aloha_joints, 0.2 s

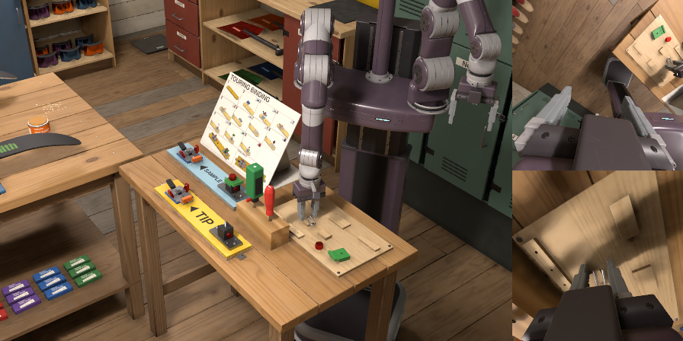R joints -19 36 75 70 16 0 140, 310 -104 20, 0 0 -100, -68 73 0, 36. L joints 37 -4 -3 135 0 52 -37, 248 334 429, 0 0 -100, 0 -100 0, 94. Torso joints 899. Base. Camera 2002 431 1346, -77 -33 -55, -39 92 0
[0.654, -0.075, -0.049, 2.362, -0.006, 0.905, -0.650, 1.00, -0.326, 0.621, 1.300, 1.226, 0.280, -0.005, 2.436, 0.38, 0.899, 0.000, 0.000, 0.000]

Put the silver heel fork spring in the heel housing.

[0.653, -0.074, -0.050, 2.361, -0.007, 0.905, -0.649, 1.00, -0.326, 0.625, 1.303, 1.217, 0.280, -0.002, 2.436, 0.38, 0.899, 0.000, 0.000, 0.000]
